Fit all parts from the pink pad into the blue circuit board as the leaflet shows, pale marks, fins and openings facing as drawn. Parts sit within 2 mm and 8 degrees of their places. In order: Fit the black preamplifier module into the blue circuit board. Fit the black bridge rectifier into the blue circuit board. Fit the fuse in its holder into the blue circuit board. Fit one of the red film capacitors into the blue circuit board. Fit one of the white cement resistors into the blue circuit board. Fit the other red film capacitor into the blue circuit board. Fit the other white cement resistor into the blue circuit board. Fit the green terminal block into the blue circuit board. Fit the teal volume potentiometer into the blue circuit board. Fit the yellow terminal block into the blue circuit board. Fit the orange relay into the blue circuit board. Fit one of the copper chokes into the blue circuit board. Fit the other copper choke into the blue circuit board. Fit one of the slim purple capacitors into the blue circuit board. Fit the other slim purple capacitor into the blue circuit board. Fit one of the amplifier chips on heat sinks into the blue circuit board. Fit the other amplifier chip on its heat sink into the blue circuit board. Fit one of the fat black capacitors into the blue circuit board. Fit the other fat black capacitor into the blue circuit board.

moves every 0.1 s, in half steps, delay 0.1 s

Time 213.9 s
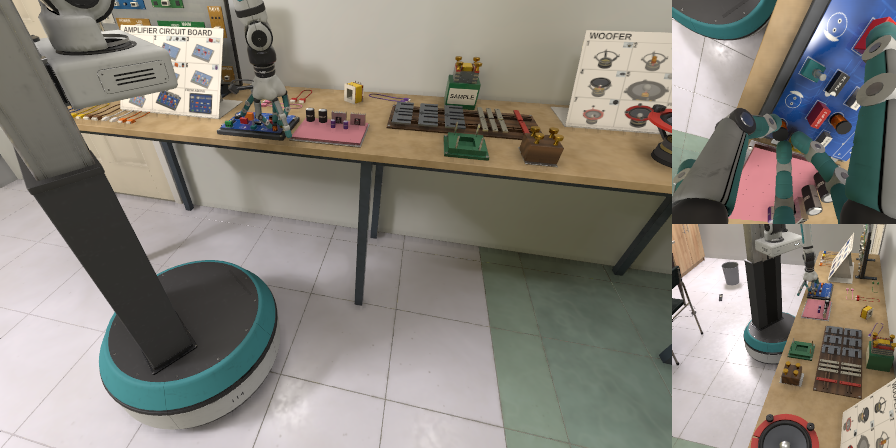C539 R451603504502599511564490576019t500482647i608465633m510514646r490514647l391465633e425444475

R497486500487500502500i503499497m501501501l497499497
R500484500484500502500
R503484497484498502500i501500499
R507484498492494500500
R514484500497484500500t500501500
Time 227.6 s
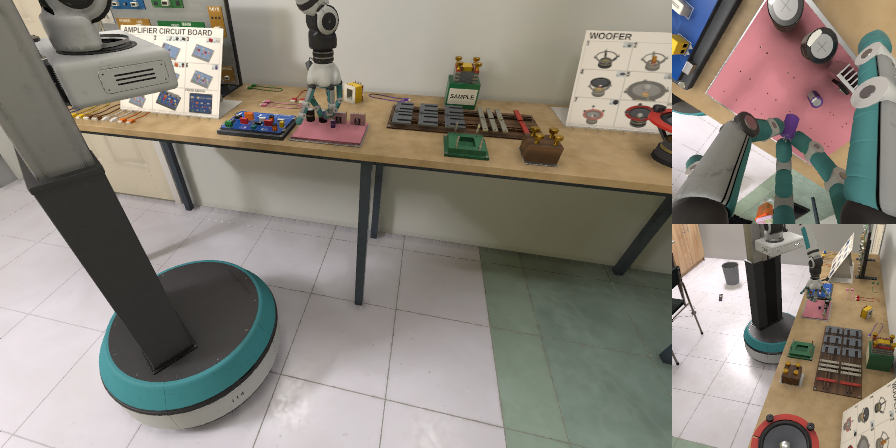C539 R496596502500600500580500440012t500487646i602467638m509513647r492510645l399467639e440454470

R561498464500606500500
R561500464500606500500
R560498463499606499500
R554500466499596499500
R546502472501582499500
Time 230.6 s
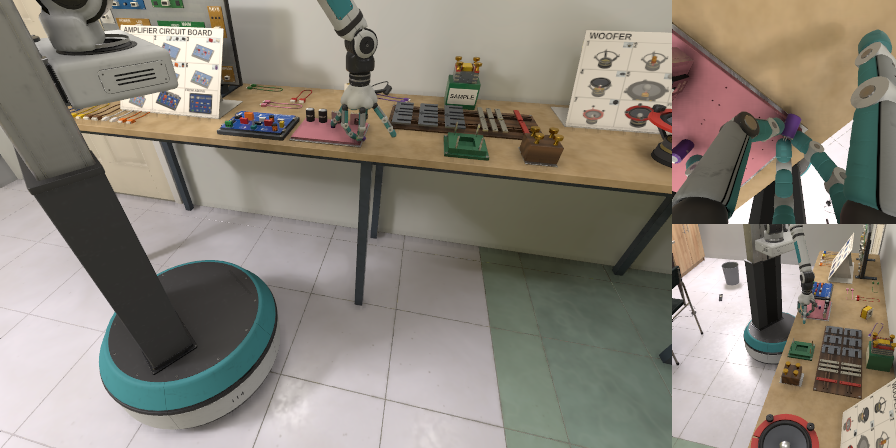C539 R518607490501600500456500410012t500487646i602467638m509513647r492510645l399467639e453469465

R496500499
R493500499t500502499i499500501m497496497r502499499l497499498
Rm497497498r502500500
R496502499t500501499i501500499l496499497
R496502499i504499497m498498499r501500500
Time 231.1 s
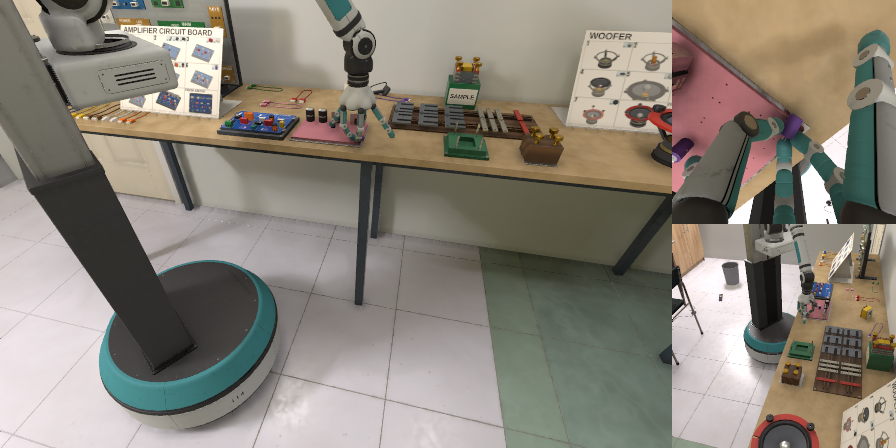C539 R517608490501600500456500410012t500486646i602467639m508513646r493511645l397466637e453469465

R496502499r500499499
R497500500m499497499l498499498
R497500500
hold
Rm499498499
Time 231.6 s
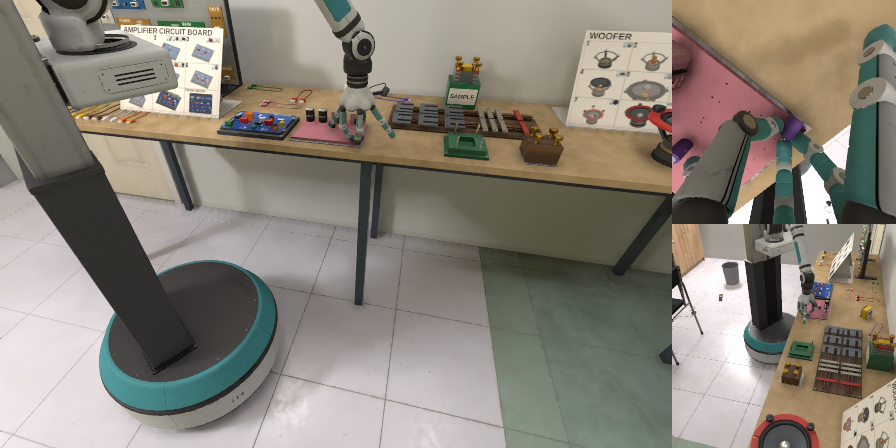C539 R516608490501600500456500410013t500486646i606466636m508513646r493511645l397466638e453469465

R499500499t500501500m500499500l498500499
Rt500499500m500501500r500501500l499500499
Rr499501500
Rt500499500m501502500
Rt500499500r499501500l501500501
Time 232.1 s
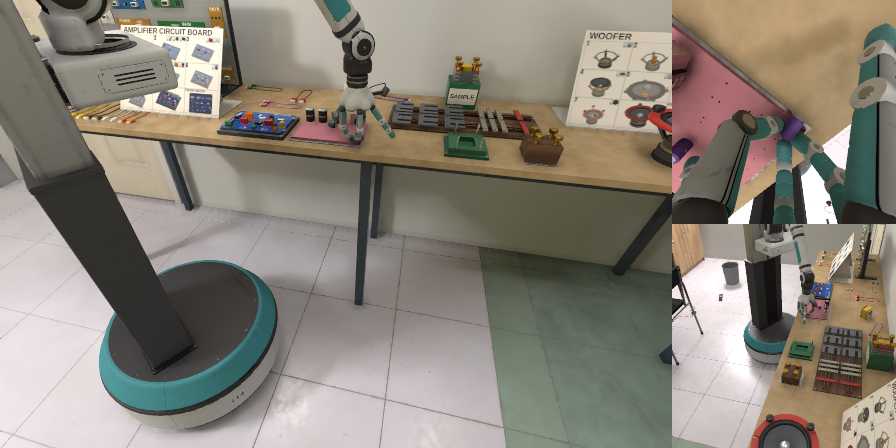C539 R516608490501600500456500410014t500485646i606466636m508513646r492511645l397467637e453469465

Rl502500502
R499494499t500498500l502500502
R499488499l499500499
R499480499i502499499m501501500r499501500l496499497
R499476499500496500500i504498496r499502501l494499496
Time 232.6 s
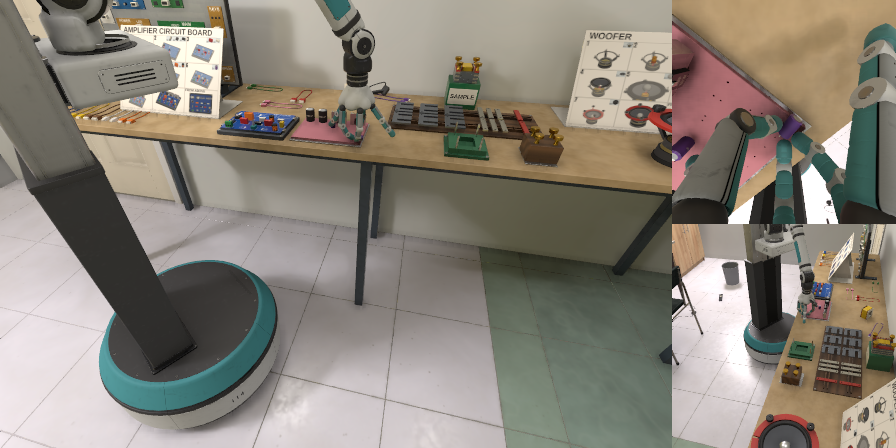C539 R516606490500600500456500410017t500483646i606466635m509515646r491512645l399467639e452468465

R507480498500476500500i505498496m501500500r498502501l496499497
R515488495500450500500l493498494
R522494494500432500500r499501501l493498494
R524496495500426500500t500499501i504499497
R518498495500440500500l494498494
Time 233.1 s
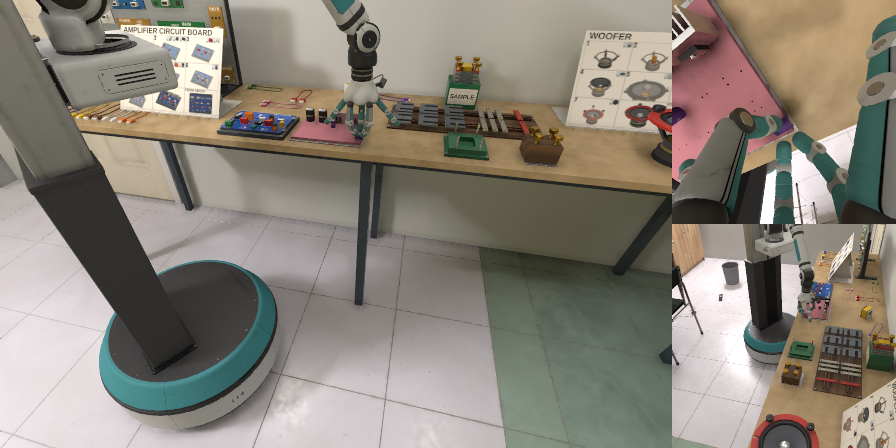C539 R521604489500600500507500400020t500482646i612464630m510515646r490514646l390465632e453468464

R511498497500460500500l496498496
R506498497500480500500
R501498499500492500500i502499498l496499496
Rl497499497
hold
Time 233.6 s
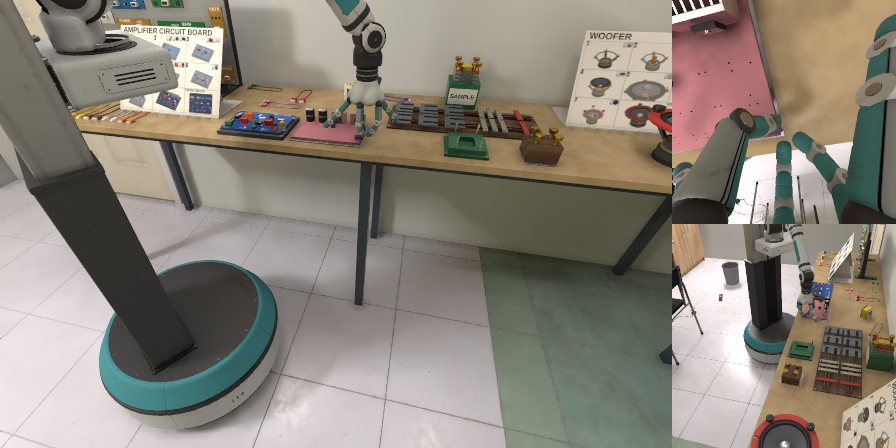C539 R522604489500600500521500402020t500482647i612463630m510515646r490514646l389464631e454470464

Ri500500499
hold
hold
R497502500
R496508502500502500500i500500501
R497512503500504500500
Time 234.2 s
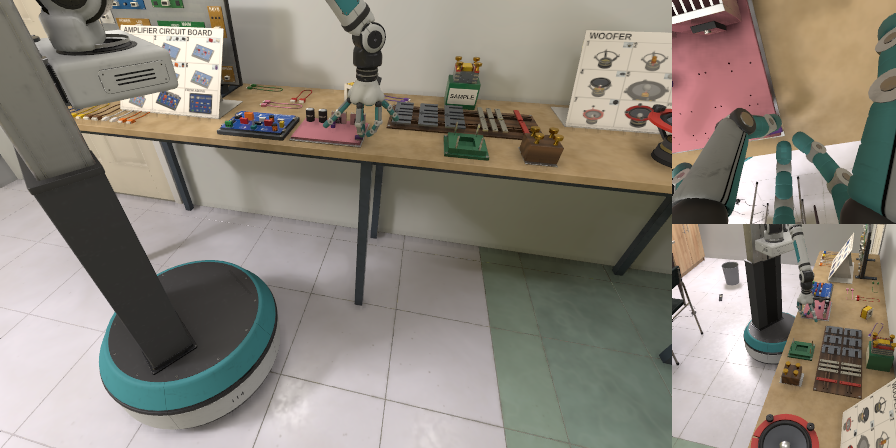C539 R522605489500600500520500402020t500482647i613463629m510515646r490514646l388464630e454470464

R499514501500504500500i500500501
R499512499500504500500
R499510499500504500500t500503499m500499500r501499500l499500499
R499506499t500505499m498497500r503496500
R499504499t500505500i501500499
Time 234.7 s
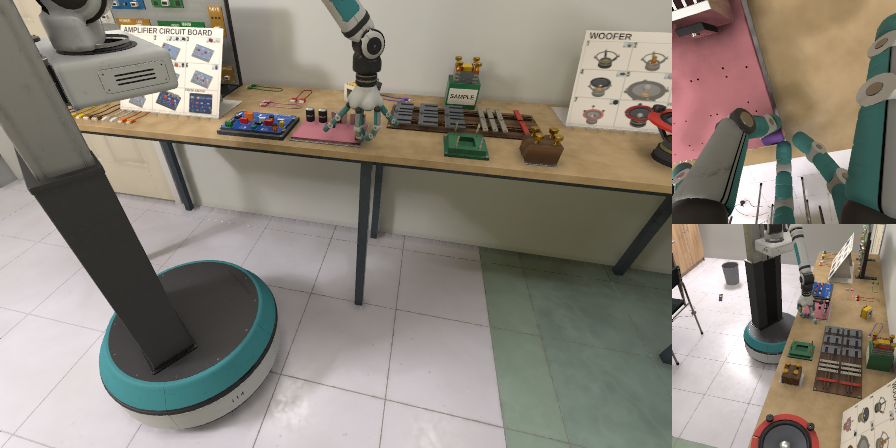C539 R522608490500600500516500401019t500483647i612464630m510514646r490514646l389464631e455473465

Rm498496500l498499498
Rt500502498i500500499m499499499r501499498l499499498
Rt500503497i498501502m499499498r502497497l501500501
Rt500505497i496501503m498498498r503495497l504501503
Ri497501503l504501503
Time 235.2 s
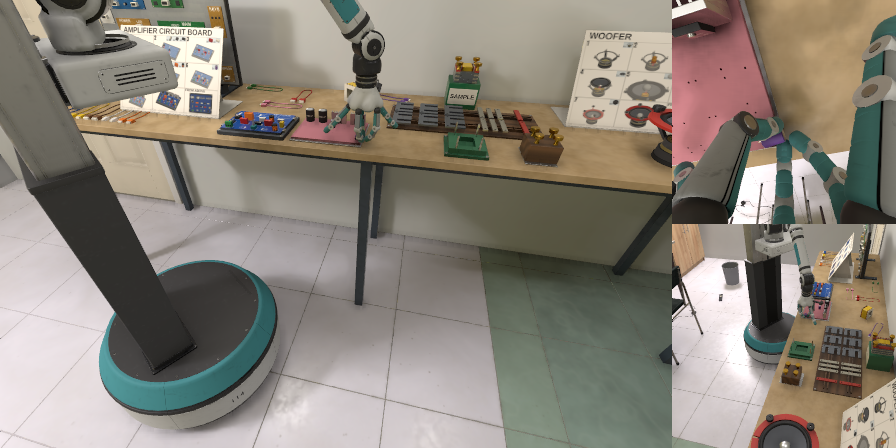C539 R522608490500600500517500401013t500486646i609465633m508511645r491513646l391464633e455473465

Ri497501502m499498500r503495499l503501503
R499498499501502499500i496501503l505502504
R499498499501506499500
R501496499500510500500i495502503
R501498499500512500500
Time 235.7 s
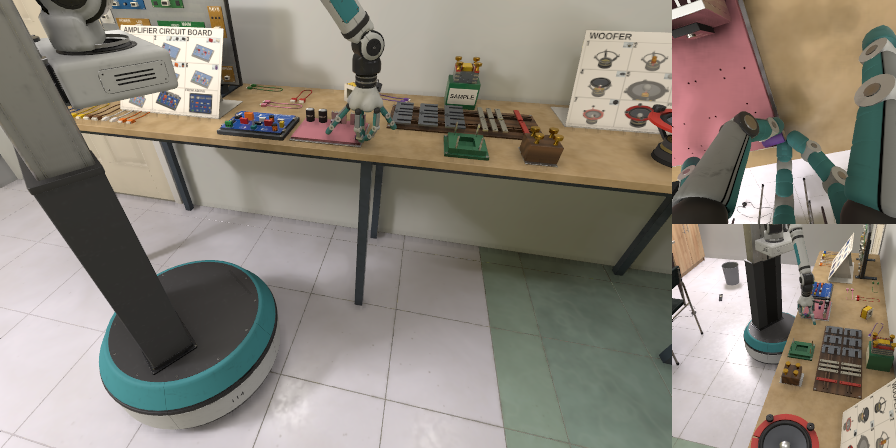C539 R522608490500600500514500401011t500486646i604466637m507509645r492512647l397467638e455472464

R501500499500510500500i496501502r502494497l502501501
R500500497500506500500i497501502
Rt500503499r502495498
Rt500501499i501500500r501499499l499499499
Rt500500499r500501500l498499499
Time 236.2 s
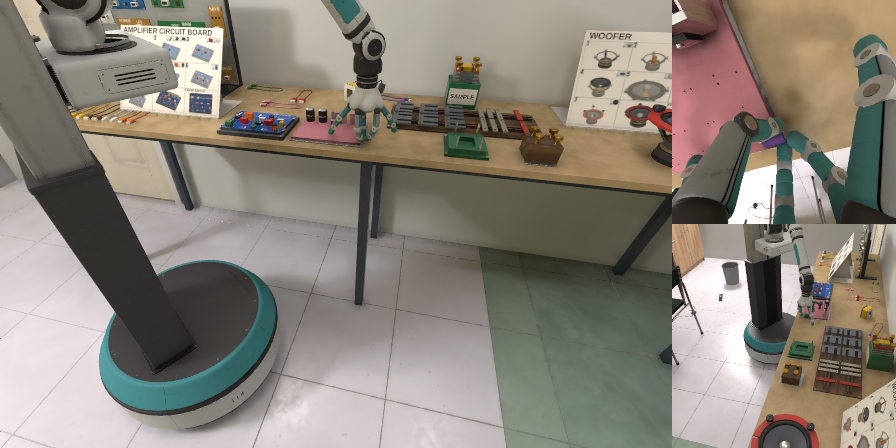C539 R523608489500600500508500400011t500486646i599468640m507509645r492513648l400467639e455473464

Rt500499500m501501500
Rt500499500r499501500
Rt500499500m501502500r499501500
Rt500497500m502502500r498502500
Rm501502500
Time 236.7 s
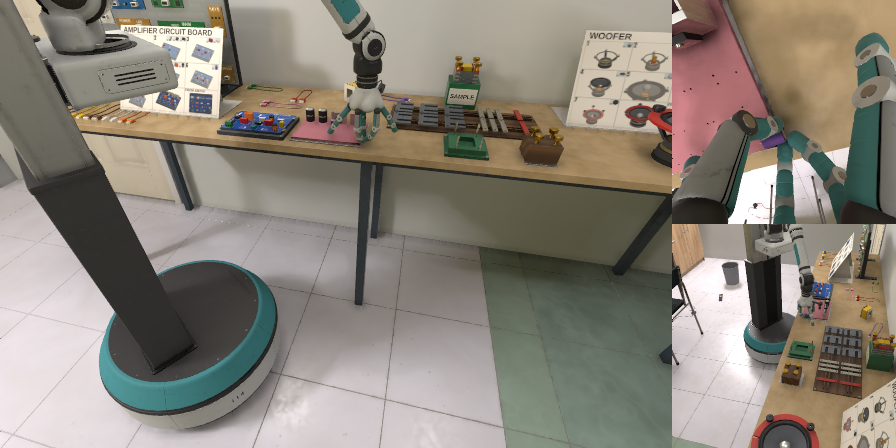C539 R523608489500600500508500400014t500485646i600468639m508510645r491514648l398467638e455473464

Rt500499500
R499494499
R499486499r499501500
R499478499i501500499r499501500l499500499
R497474500t500499500i507498495m501502501r499500499l495498496
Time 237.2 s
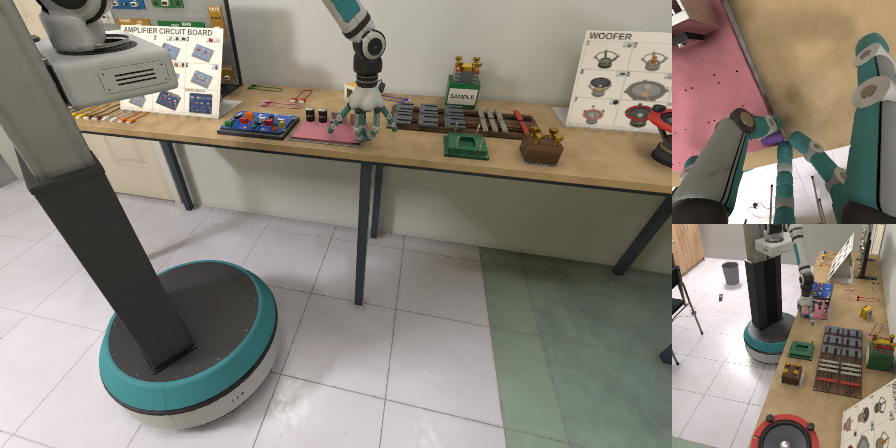C539 R523606489500600500508500400018t500483646i600468639m508512645r490516647l398467638e454471464

R497474500i509497493m502502501l492498494
R499472499500498500500i510497492m502502502r500499500l492497493
R499468499500486500500i507498494m501502501r500499500l494498495
R499466499500470500500l497499497
R499476499500444500500i502499498l496499496
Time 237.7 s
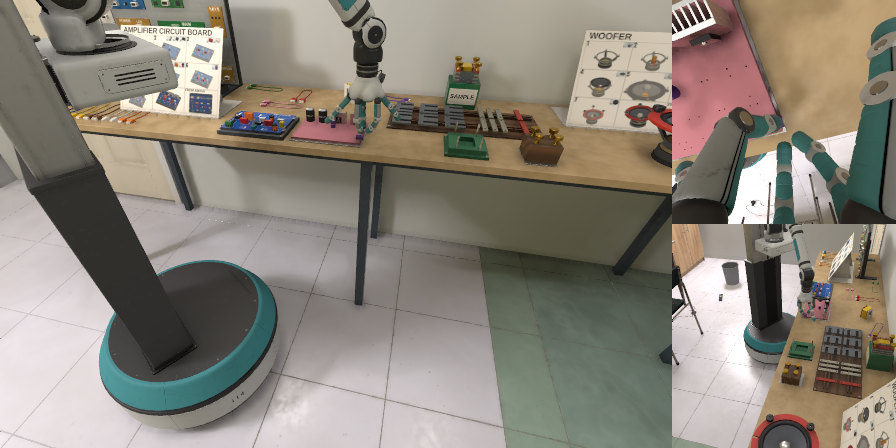C539 R523599489500600500515500401020t500482646i611464631m510514646r489515647l390464632e452466463

R499492499500422500500i501499499
R500498500500408500500i501499499
R500498500500400500500l497499497
R499498499500396500500
R497498497500396500500
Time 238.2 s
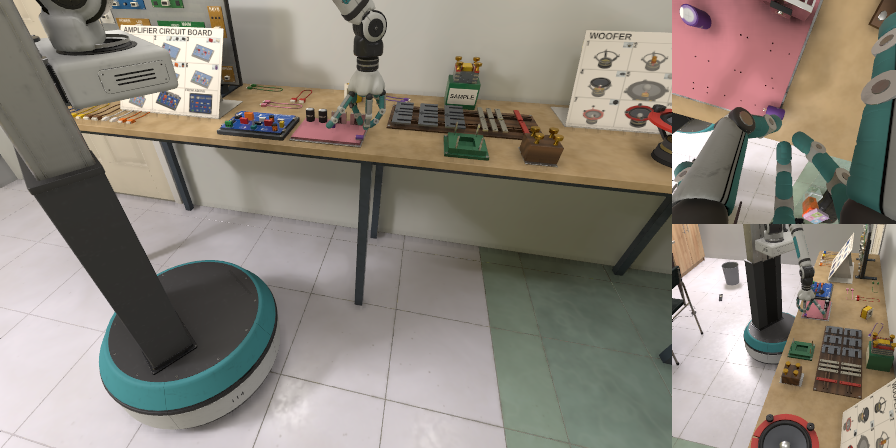C539 R523597489500600500581500441020t500482646i613463629m510514646r489515647l390464632e452466463

R499498499500396500500l496499496
R499498499500396500500
R499498499500396500500l497499497
R499498499500396500500l497499497
R499498499500402500500
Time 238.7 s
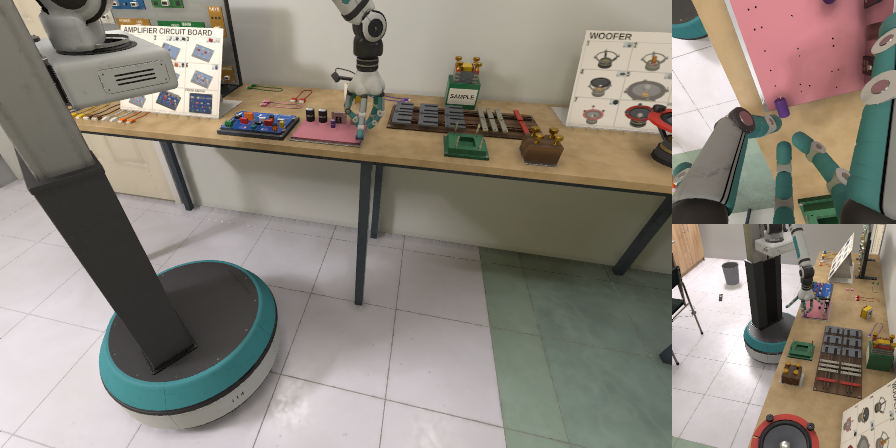C539 R522597489500600500594500533020t500482646i613463629m510514646r489515647l389464631e452466463

R497500500500408500500
R497508500500426500500
R499522499500450500500
R499528499500474500500
R499526499500490500500
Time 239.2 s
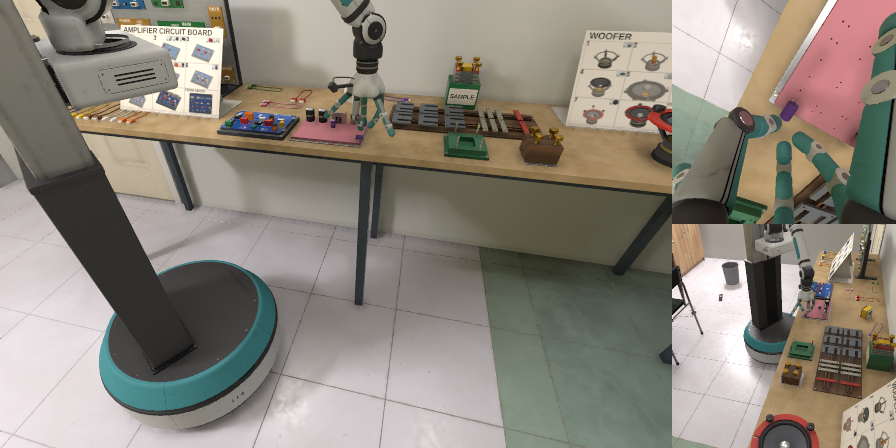C539 R522601489500600500554500584020t500482646i613463629m510514646r489515647l388464630e453468464

R499514499
R499506499
hold
hold
R497500500
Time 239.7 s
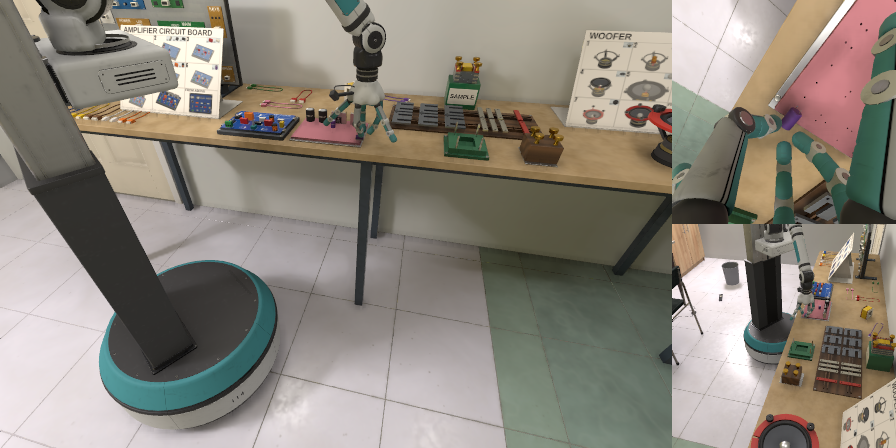C539 R522604489500600500552500586020t500482646i613463629m510514646r489515647l388464630e454470464

R499508499500498500500
R500516500500496500500
R501518499500496500500
R500516500501496499500t500501501m500499501r501498500l499499499
R499510499t500504501m498496501r503496500
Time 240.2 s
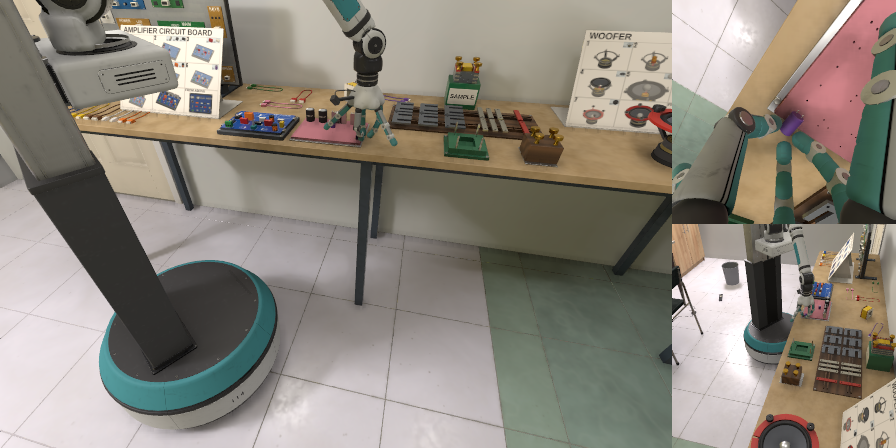C539 R523608489500600500549500587020t500482646i613463629m510514646r489515647l388464630e455473464

R499504499r503496500
Rt500502499i499500501m498498499r502497499
Rt500504497i496501503m497497497r503497497l502501502
Ri495502505l505502504
Rt500505498i494502505m497496498r502497499l506502505
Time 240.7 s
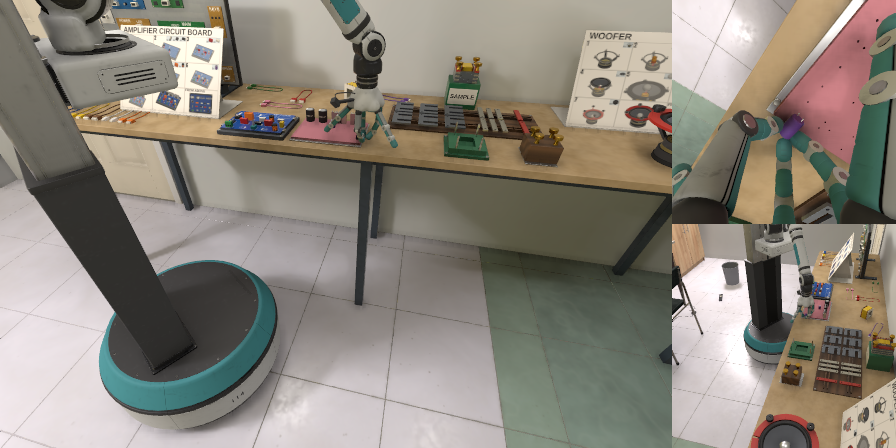C539 R523609489500600500549499587012t500486646i610464632m508512646r493510645l389464631e455473464

Ri494502505l505502504
Ri496502504l506502505
Rm498495498l506502505
R506496497500504500500l506502504
R515494495500506500500
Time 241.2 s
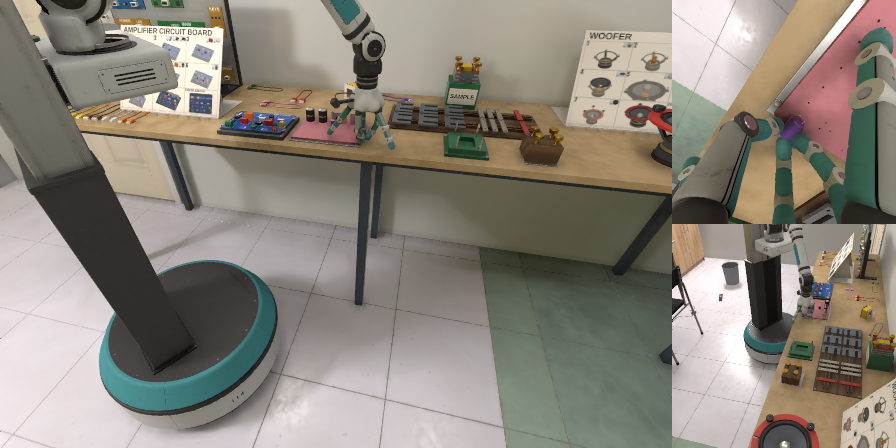C539 R524608489500600500551500586010t500486646i604466637m508513647r494508645l399467639e455473464

R521492492
R520492494500502500500i499500501m498494497l502501501
R511500497
R504508498
R499510499
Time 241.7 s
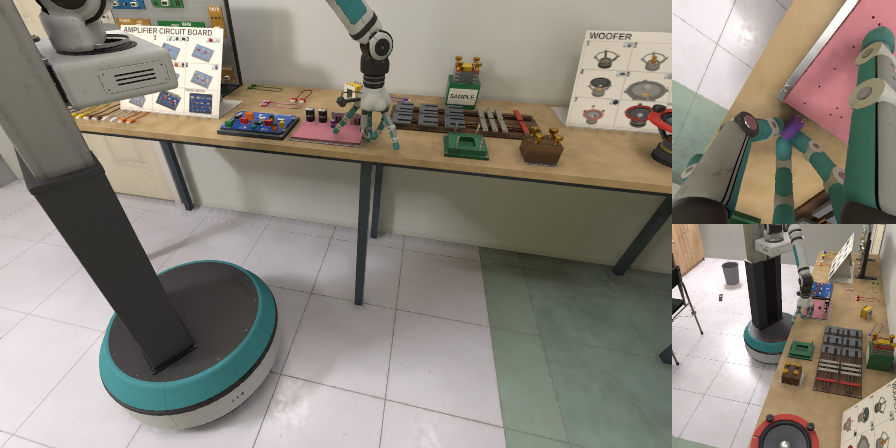C539 R527608488500600500552500586010t500486646i604466637m509512647r494508645l402468640e457476463

R497510500
R493506502
R490500502
R492494500
R493492499
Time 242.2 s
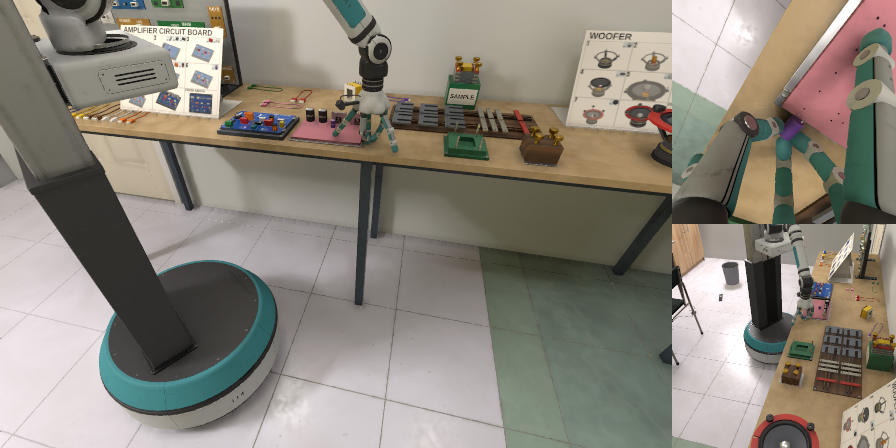C539 R526609488500600500552500586010t500486646i603467638m508513647r494508645l402468640e457476464

R492490500
R492488500
R493488502
R493490502
R492492500
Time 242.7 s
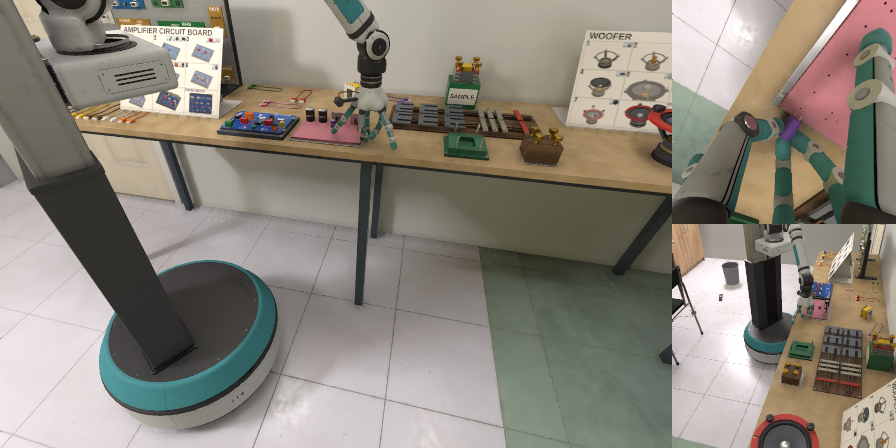C539 R525607489500600500552500586010t500486646i603467638m508513647r493508645l402468640e456474464

R492492500t500503499i501500499r502500499l501500501
R490490502
R490488502
R493486499
R499484499m498495498r502501500
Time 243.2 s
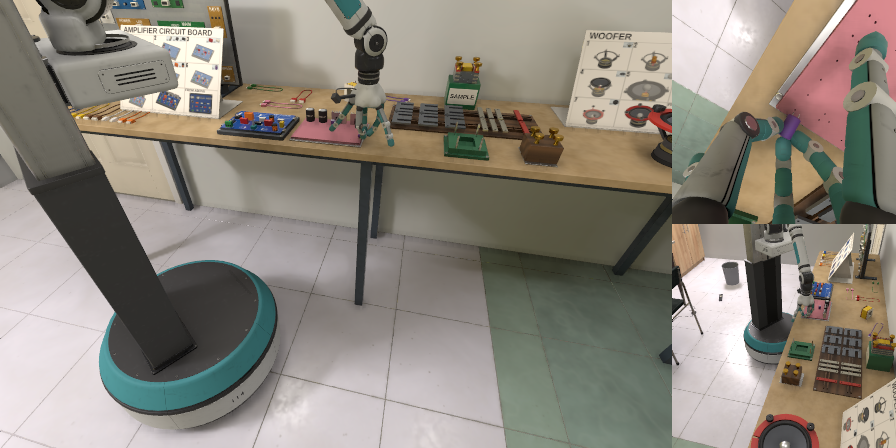C539 R523605489500600500552500586010t500486647i601468639m509512647r494508645l402468641e454471464

R501484499t500503498i504498497r501501500l498499499
R500486500i505498496l497499498
hold
R499496499
hold
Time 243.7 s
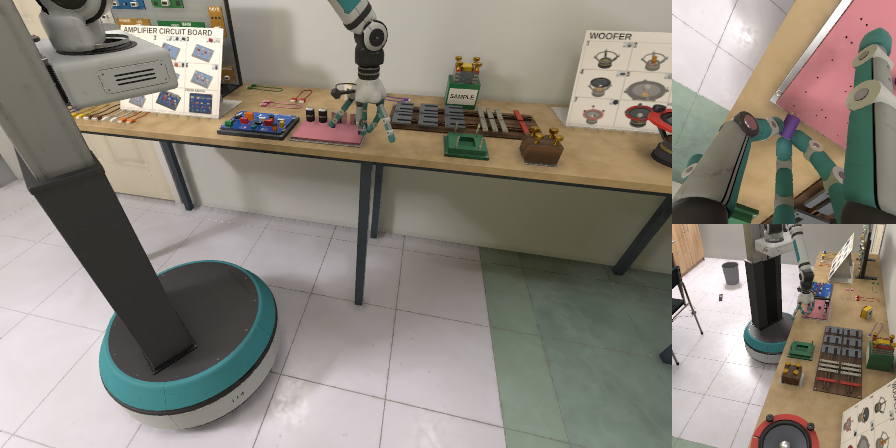C539 R524602489500600500552500586011t500486646i603467638m509512647r494509645l400467639e454469463

hold
R506498497
R511498497
R514498497
R514500497t500503499
R510512498m497495497
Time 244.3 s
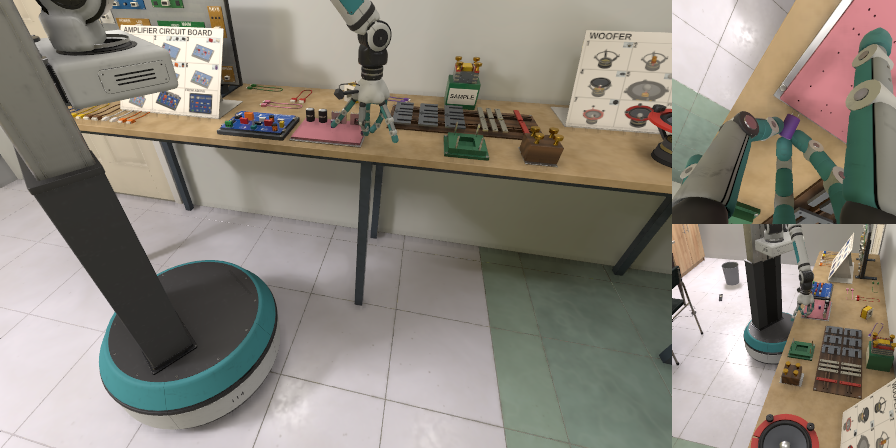C539 R527603488500600500552500586011t500485647i603467637m509512647r494509645l400467639e455472463

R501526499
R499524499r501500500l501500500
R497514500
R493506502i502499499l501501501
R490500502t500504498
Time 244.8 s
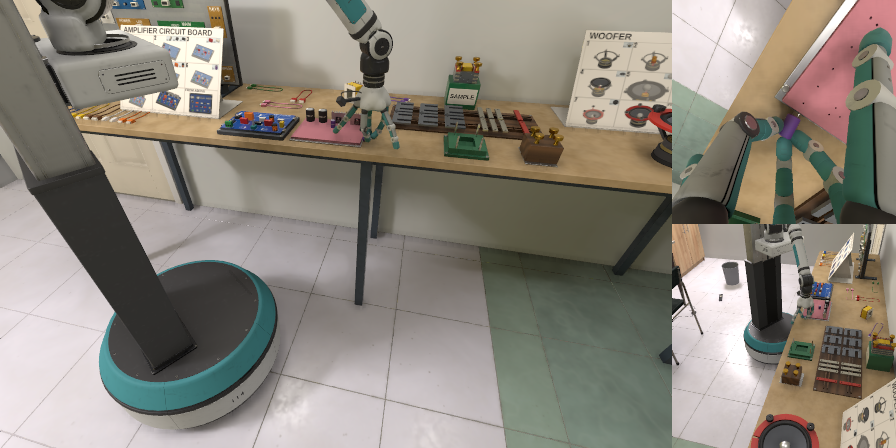C539 R527608489500600500552500586008t500487646i604466637m508510646r494508645l401467639e456475464

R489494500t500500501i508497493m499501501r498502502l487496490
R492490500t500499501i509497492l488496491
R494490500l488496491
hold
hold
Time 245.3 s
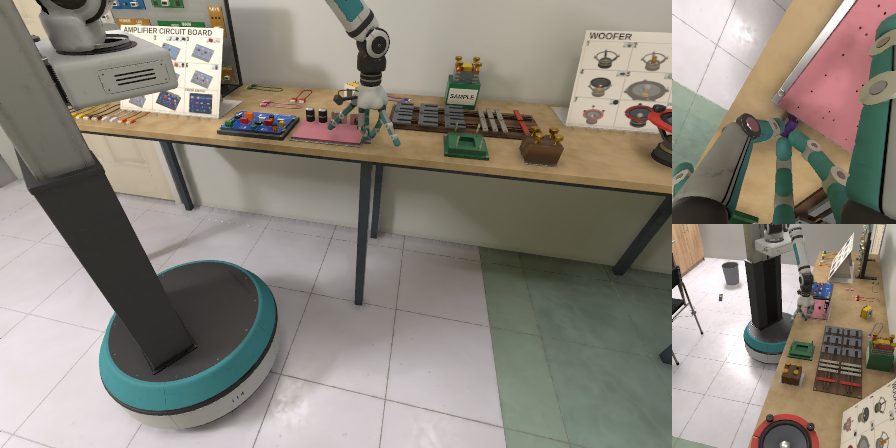C539 R525606489500600500552500586010t500487647i612463630m508511647r492510647l388464630e456473464

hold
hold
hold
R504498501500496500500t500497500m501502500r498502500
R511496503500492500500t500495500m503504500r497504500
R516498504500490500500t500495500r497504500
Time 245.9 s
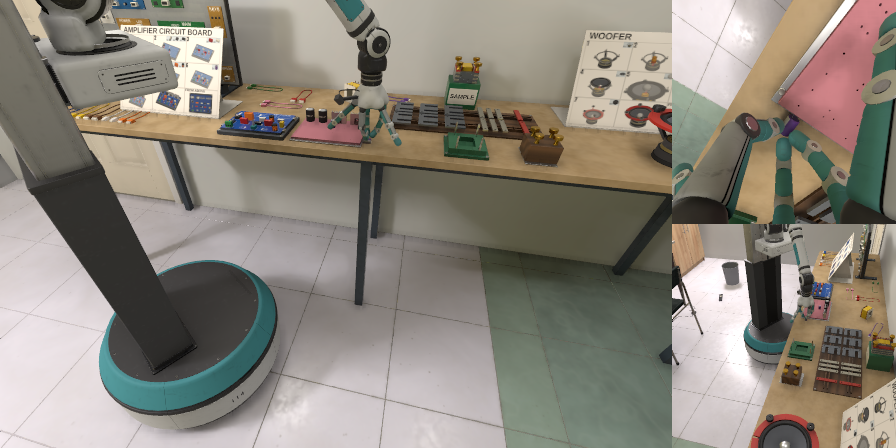C539 R526606489500600500549500587014t500485647i613463629m508512647r491511647l388464630e456474464

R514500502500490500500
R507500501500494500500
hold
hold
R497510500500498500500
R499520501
